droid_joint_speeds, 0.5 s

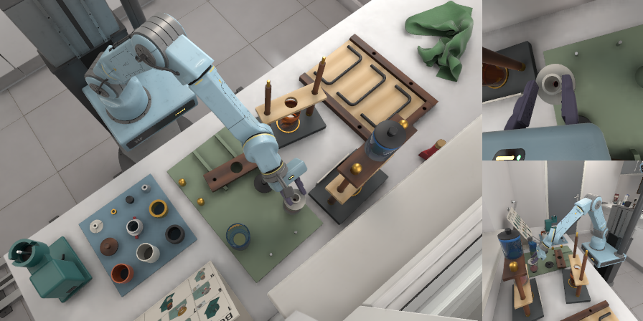R joints -29 38 -13 92 138 -12 66, 716 191 117, 71 0 -70, 0 -100 0, 36. Torso joints 459. Base. Camera 853 -21 1055, -31 18 -93, 61 79 -5

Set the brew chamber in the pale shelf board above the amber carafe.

[0.02, -0.01, 0.00, 0.02, -0.01, 0.02, -0.01, 0.45, 0.000, 0.000, 0.000, 0.000]
